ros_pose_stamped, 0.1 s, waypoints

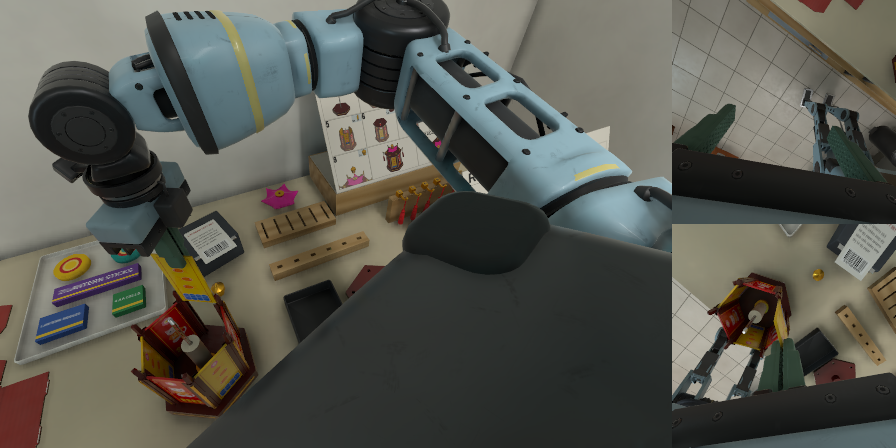R 463 -85 1056, -1 -1 -100, 65 -76 0, 2. L 279 403 1147, 0 0 -100, 0 -100 0, 110. Base. Head -45 46. Camera 126 -57 1393, 49 -49 -72, -71 -71 0
right_pose: {position: {x: 0.4635, y: -0.0851, z: 1.0560}, orientation: {x: 0.939, y: 0.345, z: -0.004, w: 0.002}}
right_gripper: {position: 0.0017}
left_pose: {position: {x: 0.2795, y: 0.4026, z: 1.1470}, orientation: {x: -1.000, y: -0.001, z: -0.002, w: 0.002}}
left_gripper: {position: 0.1100}
base: {forward: 0.0000, left: 0.0000, turn_left: 0.000}
head: {pan: -0.785, tilt: 0.809}

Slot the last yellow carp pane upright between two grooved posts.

right_pose: {position: {x: 0.4633, y: -0.0849, z: 1.0470}, orientation: {x: 0.939, y: 0.345, z: -0.004, w: 0.002}}
right_gripper: {position: 0.0000}
left_pose: {position: {x: 0.2797, y: 0.4025, z: 1.1474}, orientation: {x: -1.000, y: -0.001, z: 0.000, w: 0.000}}
head: {pan: -0.781, tilt: 0.808}
